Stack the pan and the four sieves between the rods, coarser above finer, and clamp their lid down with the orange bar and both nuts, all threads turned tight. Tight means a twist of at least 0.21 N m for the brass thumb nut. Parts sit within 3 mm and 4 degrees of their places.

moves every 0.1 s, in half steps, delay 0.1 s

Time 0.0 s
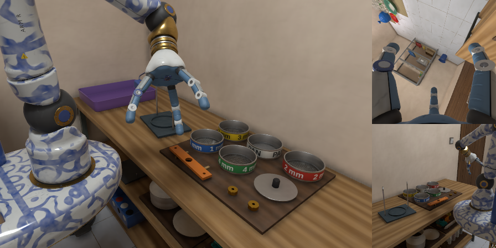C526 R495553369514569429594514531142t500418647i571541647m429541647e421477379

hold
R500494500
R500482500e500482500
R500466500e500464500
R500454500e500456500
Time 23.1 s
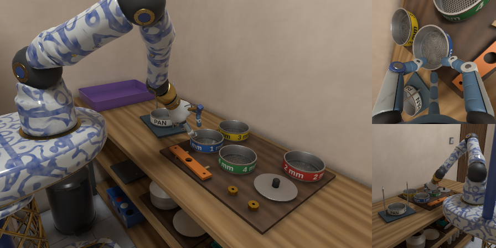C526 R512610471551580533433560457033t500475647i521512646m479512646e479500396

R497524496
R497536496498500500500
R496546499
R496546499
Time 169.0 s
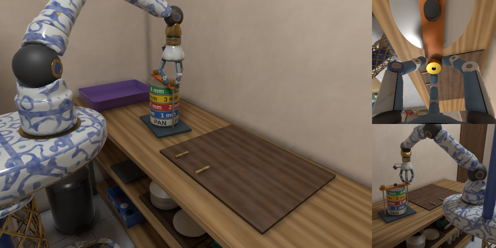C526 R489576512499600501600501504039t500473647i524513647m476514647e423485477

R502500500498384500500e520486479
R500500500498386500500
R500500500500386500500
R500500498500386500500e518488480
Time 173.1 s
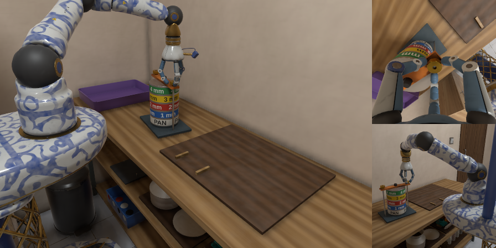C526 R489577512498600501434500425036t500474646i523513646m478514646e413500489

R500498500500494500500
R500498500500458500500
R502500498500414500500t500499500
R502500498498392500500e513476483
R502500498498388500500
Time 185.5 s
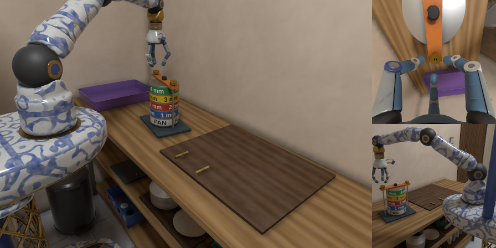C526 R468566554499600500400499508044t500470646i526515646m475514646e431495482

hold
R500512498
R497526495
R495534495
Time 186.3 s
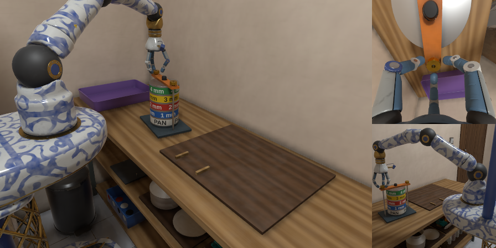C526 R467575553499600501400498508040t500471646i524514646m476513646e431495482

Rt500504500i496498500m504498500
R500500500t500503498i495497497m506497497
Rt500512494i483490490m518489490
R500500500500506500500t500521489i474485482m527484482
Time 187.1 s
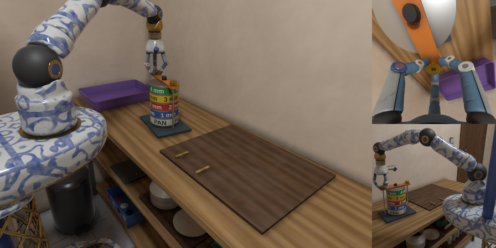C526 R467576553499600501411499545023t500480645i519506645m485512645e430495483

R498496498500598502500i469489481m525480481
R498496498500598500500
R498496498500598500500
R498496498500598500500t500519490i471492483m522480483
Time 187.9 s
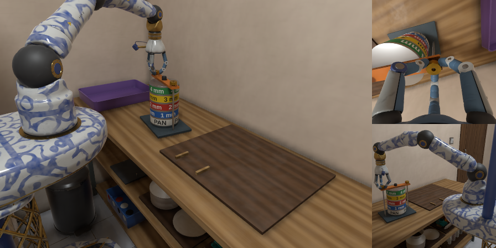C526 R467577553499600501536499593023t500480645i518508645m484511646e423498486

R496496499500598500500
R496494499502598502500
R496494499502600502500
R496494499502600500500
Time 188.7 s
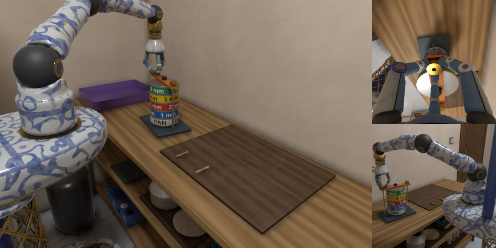C526 R467577553499600500597501477023t500481645i518508646m484512646e417503490

R496494499500546500500
R494494499500542500500i467492479m524475479
R494494499502530500500
R494494499502520502500
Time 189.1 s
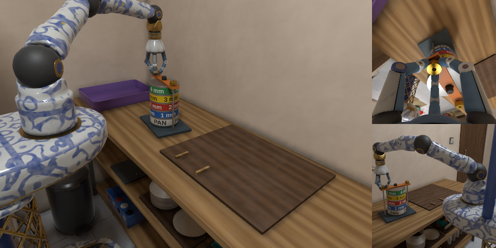C526 R468577553499600500584501446023t500481645i518508646m484512646e416504491

R494494499500516502500
R494494501500514500500i466493479m523474479
R494494499500514500500
R494494499500514500500
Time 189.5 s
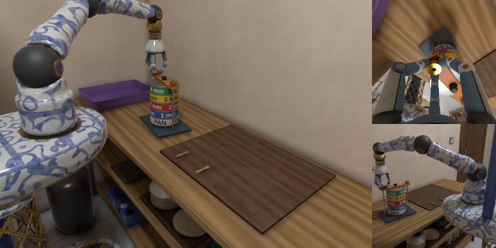C526 R468577553499600501578501437023t500481645i518509646m484512646e416504491

R494494499500516500500
R494494499502516500500
R494494499502514502500
R494494499500514502500t501519490i466494479m523473479
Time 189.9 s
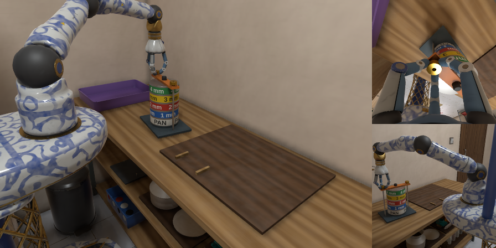C526 R468577553499600501571501429023t500481645i518509646m484512646e415504491

R494494499500514500500
R494494499502514500500
R494494499502516502500
R494494501500516502500
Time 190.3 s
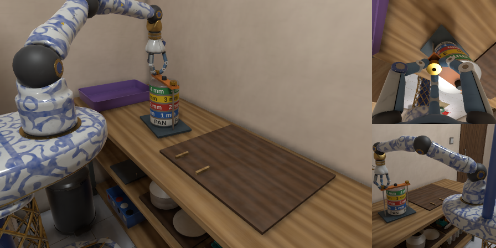C526 R468577553499600501563501422023t500481645i518509646m484511646e415504491

R494494501500514500500
R494494499500514500500t501519490i465495479
R494494499500514500500
R494494501502518500500
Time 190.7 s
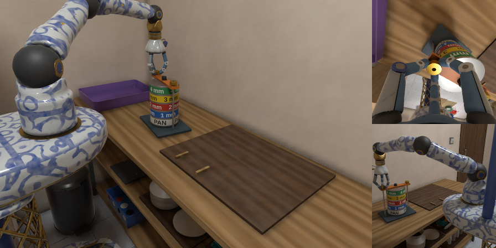C526 R468577553499600500554501416023t500481645i517510646m484511646e415505491

R494494499502528500500
R494494499500538502500
R492494502500542502500
R492494502502542500500e491506504
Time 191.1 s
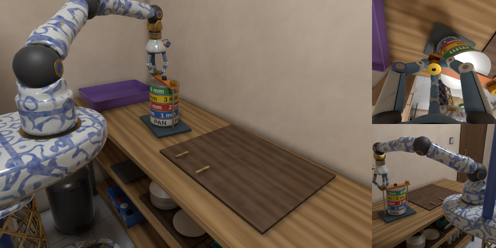C526 R468577553499600500534501406023t500481645i517510646m484511646e415506492

R492494502502542500500e489506504
R492494502502544502500e493506504
R496494503502544502500t501520489i474487482m521473479e496504503
R498494502500544500500t501520489i488482489m519474480
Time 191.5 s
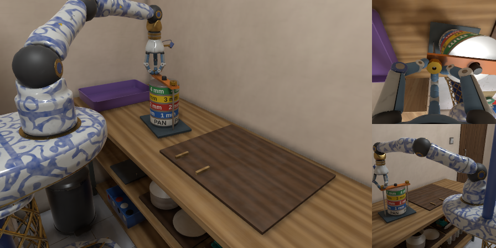C526 R467577552499600501503501400021t500480645i496519638m486510645e413507492

R501494504500544500500t501520489i502480497m517479484
R505498495500540500500t500515493i507489504m515505496
R507496493500524498500t500511495i509493506m512508499
Rt500510496i510494507m510508501
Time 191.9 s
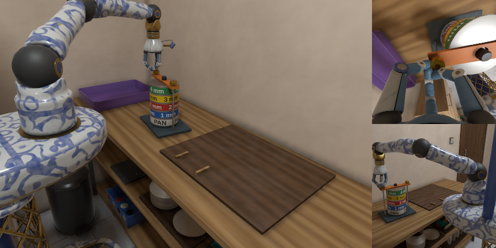C526 R466576554499600501474501403009t500485644i490506632m492491637e412508493

R509500492500502500500t500506497i513496508m505510502
Rt500503499i516497510m502512504
Rt500501499i518499510m499513504
R502500498500500500500t500500499i520500511m498513505
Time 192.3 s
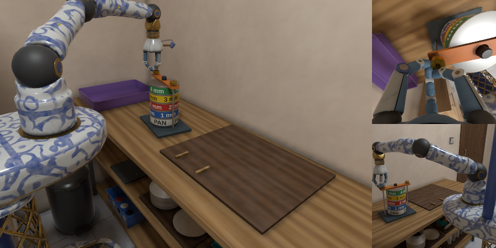C526 R465576554498600501472501404009t500484645i491507635m492493640e412508493

Rt500507499i514496509m504509503
hold
hold
hold
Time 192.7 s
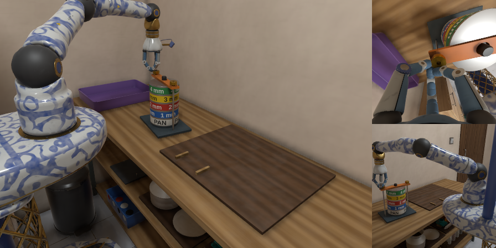C526 R465575554498600502471501404007t500486646i494508638m490497644e412508493

hold
R514506491498496498500t500504498i510497505m505504499
R520506488498492498500t500500499i514500506m500507500
Rt500492500i522505508m491511502
R518506490500496498500t500487501i529508509m486515503
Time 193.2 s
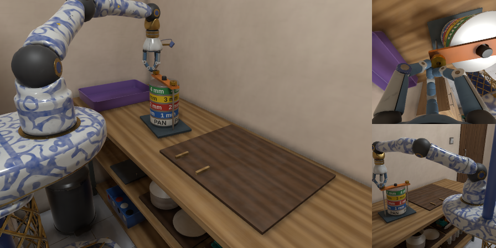C526 R465575554498600501475501403008t500485646i493508637m489497644e412508493

Rt500488500i533510510m487514503
Ri539512512m493509501
Ri544513513m497505500
Ri549514513m500503500
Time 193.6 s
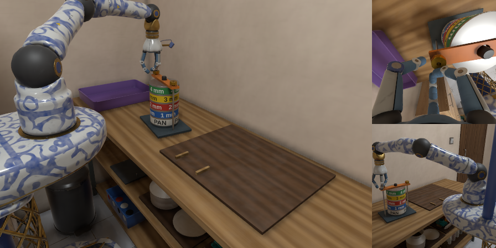C526 R464576554499600502476501403027t500473646i496509634m476511647e411508493

Ri553516513
R526502487i557517512
R531504483i559518510
R534506485i558516509
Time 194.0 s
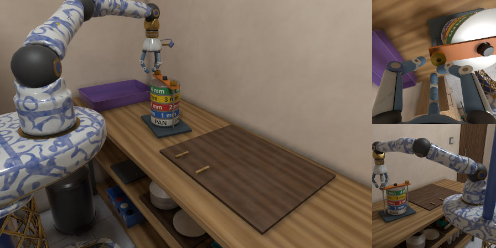C526 R465575553499600502475501403032t500472646i507515639m476514647e411507493

R525510493i530503503
R509500494i483492500
R505498493i469489499
R505500497t500501500i473491498
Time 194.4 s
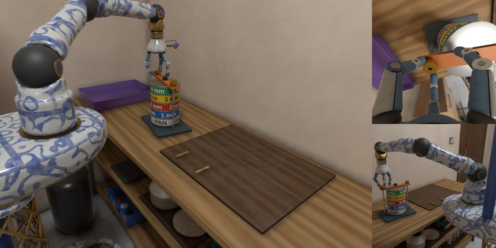C526 R470576551499600501475501403055t500471646i545520649m476514647e414507492

Ri485495498
R500498498t500502500
hold
R500498500498498500500
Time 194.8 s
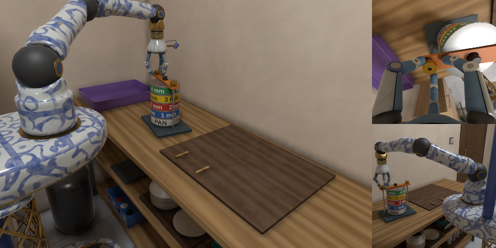C526 R470576551499600501476501403041t500471647i525514647m476514647e414507492

R498500502498488500500t500503500
R495502505500474500500
R493500507500452500500
R495500507500432500500
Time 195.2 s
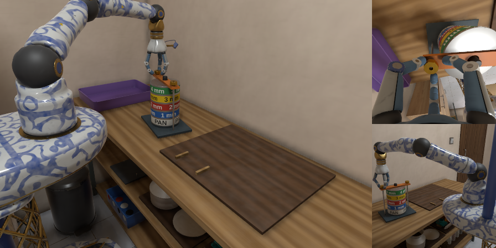C526 R470576552499600501490501401039t500473647i524514647m476514647e414507492

R499500504500422500500t500500499
R500500500500422500500t500504500i497499500m502499500e504496497
R500500500500426500500t500505500i495498500m504498500
R500500500500436500500m504498500
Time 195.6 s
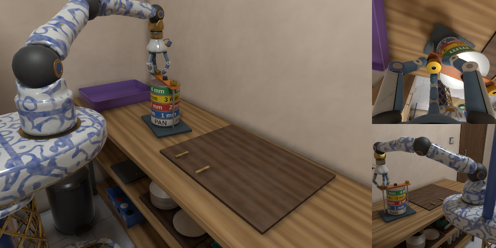C526 R469576553499600501545502411036t500476647i523513647m477513647e416506492

R500500500500462500500t500505500i496497500m504498500
Rt500500499i496497500m504498500
Ri500499500m504498500
Rt500510496i489493494m510494495
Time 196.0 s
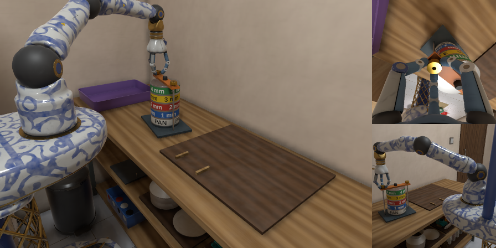C526 R469576553499600501565502424028t500478647i519512647m481511647e417505491

Rt500519492i479487487m519489488
R500498500t500522490i475485484m523487485
R500498500500506500500t500517493i480488489m517489490
R500498498500520500500t500516493i482487490
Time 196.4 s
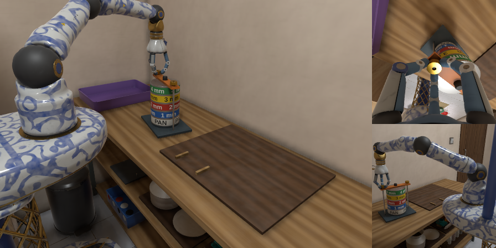C526 R469577553499600501564502423024t500480646i518511646m484510645e417505491

R500498498500528500500t500515493i482488490m515489491
R500498500500532500500i481488489
R500498500500532500500t500517492i478489488m515486490
R500498500500532500500t500519491i475489486m516484488
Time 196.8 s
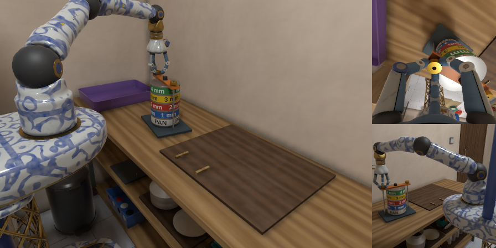C526 R469577553499600501547502412024t500480646i520509646m486512645e416506491

R502498500500532500500i474490485m516483487
R502498500500532500500i474491486m515482489
R502498500500528500500t500518491m514481489
R502498500500520500500
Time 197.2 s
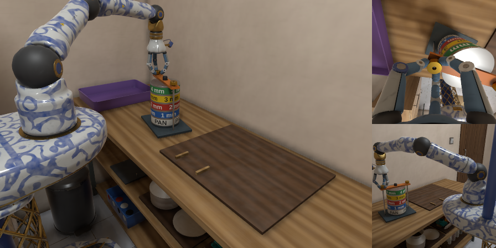C526 R469577553499600501526502403024t500480646i520508646m486513645e416506492

R502498500500514500500i474492486m513481489
R502498500500514500500
R502498500500514500500i474493487m512480489
R502498500500512500500
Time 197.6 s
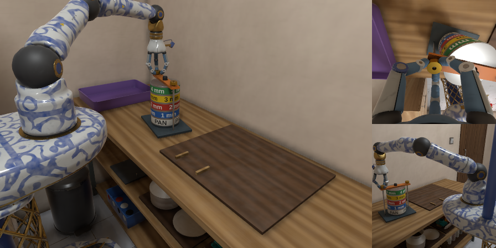C526 R469577553499600501516501401024t500480646i520509646m486513645e416507492

R502498500500508500500
Ri475493487m512480489
hold
hold
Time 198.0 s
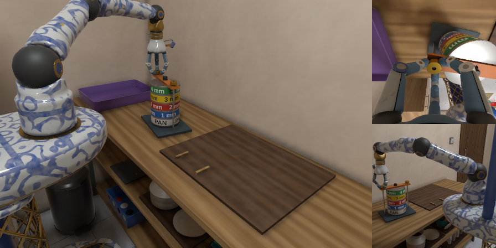C526 R469577553499600501512501401024t500480646i518510646m485512645e416507492

R500498498500506500500t501523487i470489481m520476482
R500498498500512500500t501524486i469488479m521476481
R500496500500520500500t501525486i469487479m522476481
R500496500500526500500t501525486
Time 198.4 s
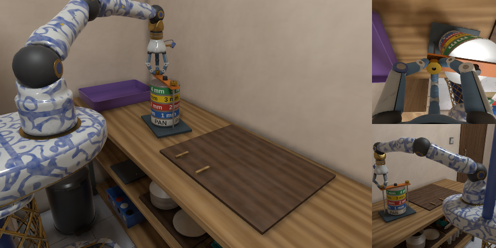C526 R469577553499600501506501400023t500480646i517510646m484511645e415507492

R500496500500528500500
R500496500500528500500m521475481e493508504
R500496500500528500500
R500496500500528500500
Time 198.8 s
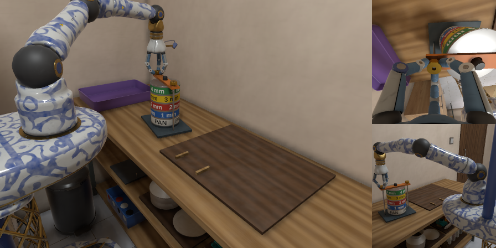C526 R469577553499600501487501401023t500481646i517510646m484511645e415508493

R500496500500528500500
R500496500500526500500
R500496498500516500500
Rt501525486m521474481
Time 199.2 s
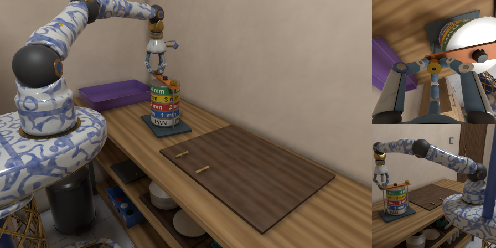C526 R469577553499600501469501405023t500480646i517510646m484511645e414509493

hold
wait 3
R500494498t501525486i469488480m520473480
hold
R498494498
